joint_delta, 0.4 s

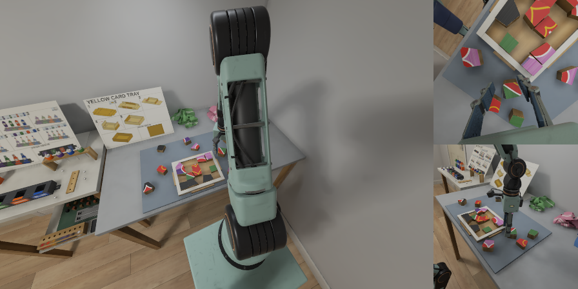R joints 11 32 -8 117 9 32 10, 439 -132 69, 0 1 -100, 59 81 0, 61. Torso joints 370. Base. Camera -9 103 703, 60 -27 -75, -41 -91 0

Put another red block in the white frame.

R542563437396562551619500
